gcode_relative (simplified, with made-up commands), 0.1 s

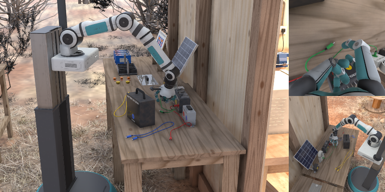R 613 71 70, -25 38 -89, 60 78 16, 46, tips 0 32 91, 33 -11 146, 20 28 146, -16 22 108, 18 6 106. Base. Camera 848 -2126 897, -15 93 -33, 99 16 -1

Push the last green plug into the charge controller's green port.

G91 G1 X3.7 Y-6.3 Z-4.0 A0.3 B0.7 C2.7 S43.8
